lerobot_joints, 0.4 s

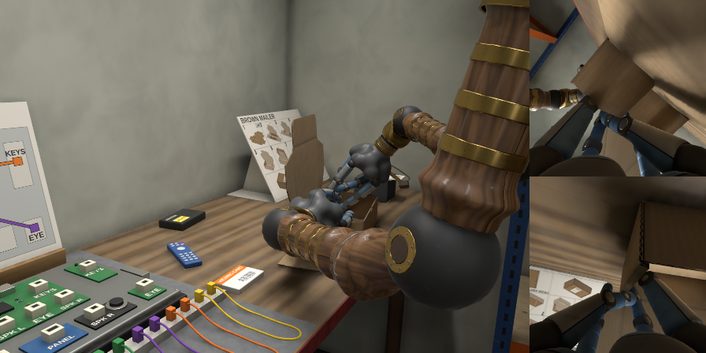R joints -48 29 81 92 3 -76 -118, 774 -246 61, 57 24 -79, 5 94 33, 0, tips 0 31 155, 35 6 190, -1 40 191, -32 4 190. L joints 68 12 -90 80 97 -47 -95, 641 -70 70, 38 -91 -17, -4 17 -98, 0, tips 0 -28 160, 34 -4 190, -1 -37 190, -35 -5 189. Torso joints 445. Base. Camera -68 725 401, 75 -62 -22, -63 -78 1
{"right_j1.pos": -48.5, "right_j2.pos": 29.4, "right_j3.pos": 80.7, "right_j4.pos": 91.7, "right_j5.pos": 3.4, "right_j6.pos": -75.6, "right_j7.pos": -118.0, "right_grip.pos": 0, "right_thumb_x.pos": 0.0, "right_thumb_y.pos": 31.4, "right_thumb_z.pos": 154.9, "right_index_x.pos": 35.0, "right_index_y.pos": 6.3, "right_index_z.pos": 190.2, "right_middle_x.pos": -1.3, "right_middle_y.pos": 40.1, "right_middle_z.pos": 191.2, "right_ring_x.pos": -32.3, "right_ring_y.pos": 3.5, "right_ring_z.pos": 189.6, "left_j1.pos": 68.1, "left_j2.pos": 11.9, "left_j3.pos": -89.7, "left_j4.pos": 80.5, "left_j5.pos": 96.9, "left_j6.pos": -46.8, "left_j7.pos": -94.8, "left_grip.pos": 0, "left_thumb_x.pos": 0.0, "left_thumb_y.pos": -28.1, "left_thumb_z.pos": 160.2, "left_index_x.pos": 34.0, "left_index_y.pos": -4.5, "left_index_z.pos": 190.3, "left_middle_x.pos": -0.9, "left_middle_y.pos": -36.7, "left_middle_z.pos": 190.3, "left_ring_x.pos": -35.2, "left_ring_y.pos": -4.7, "left_ring_z.pos": 188.5, "t1.pos": 445.4, "forward.pos": 0.0, "left.pos": 0.0, "turn_left.pos": 0.0}

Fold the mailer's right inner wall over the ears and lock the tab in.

{"right_j1.pos": -48.1, "right_j2.pos": 29.5, "right_j3.pos": 81.1, "right_j4.pos": 90.1, "right_j5.pos": 3.3, "right_j6.pos": -73.7, "right_j7.pos": -119.1, "right_grip.pos": 0, "right_thumb_x.pos": 0.0, "right_thumb_y.pos": 27.9, "right_thumb_z.pos": 158.5, "right_index_x.pos": 16.5, "right_index_y.pos": -4.7, "right_index_z.pos": 184.6, "right_middle_x.pos": -1.3, "right_middle_y.pos": 35.7, "right_middle_z.pos": 190.3, "right_ring_x.pos": -32.1, "right_ring_y.pos": 3.6, "right_ring_z.pos": 189.5, "left_j1.pos": 66.6, "left_j2.pos": 10.9, "left_j3.pos": -87.4, "left_j4.pos": 77.8, "left_j5.pos": 99.9, "left_j6.pos": -47.5, "left_j7.pos": -98.4, "left_grip.pos": 0, "left_thumb_x.pos": 0.0, "left_thumb_y.pos": -30.6, "left_thumb_z.pos": 157.9, "left_index_x.pos": 38.7, "left_index_y.pos": 3.9, "left_index_z.pos": 191.0, "left_middle_x.pos": -0.9, "left_middle_y.pos": -34.4, "left_middle_z.pos": 190.0, "left_ring_x.pos": -37.0, "left_ring_y.pos": 16.6, "left_ring_z.pos": 189.1, "t1.pos": 443.5, "forward.pos": 0.0, "left.pos": 0.1, "turn_left.pos": 0.0}
